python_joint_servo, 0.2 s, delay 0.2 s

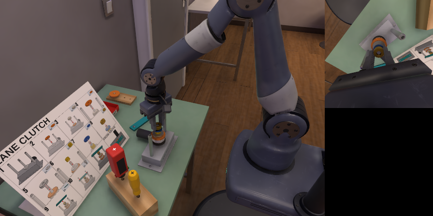R joints -6 31 100 0 50 -151, 454 39 950, -1 0 -100, 40 92 -1, 28. Torso joints 533. Base. Camera 181 584 1533, 32 -70 -64, -92 -40 -3
arm.servo_j([-0.099, 0.540, 1.739, -0.001, 0.871, -2.630])
arm.gripper.move(0.028)
torso.move(0.533)
base.move(0.000, 0.000, 0.000)

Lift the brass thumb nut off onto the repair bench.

arm.servo_j([-0.098, 0.540, 1.738, 0.001, 0.877, -2.831])
arm.gripper.move(0.043)
